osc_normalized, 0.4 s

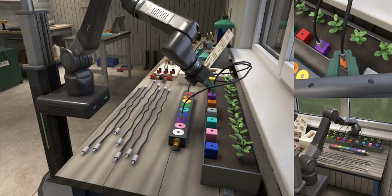R 717 -162 993, 58 41 -71, 58 -81 0, 11. Base. Camera 678 -957 1278, -24 89 -39, 97 25 -1

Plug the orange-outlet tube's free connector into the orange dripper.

[0.003, 0.000, -0.045, 0.000, 0.000, 0.000, 1.00, 0.000, 0.000, 0.000]
